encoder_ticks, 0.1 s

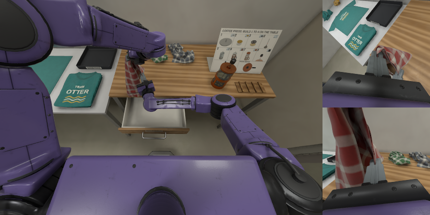R joints 66 8 80 86 -54 80 74, 599 116 1026, 96 28 2, 28 -95 16, 3. L joints 140 -3 35 90 75 93 56, 587 164 1161, 43 67 -60, 46 -74 -50, 3. Torso joints 824. Base. Head 0 62. Camera 115 0 1522, 47 0 -88, 0 -100 0
2799,2141,2954,3027,1437,2959,2893,3,3644,2018,2444,3075,2901,3106,2690,3,824,0,0,2048,2049,2754

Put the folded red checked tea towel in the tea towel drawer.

2804,2167,2960,3057,1461,2933,2900,0,3666,2048,2455,3132,2875,3059,2701,0,824,0,0,2048,2049,2754
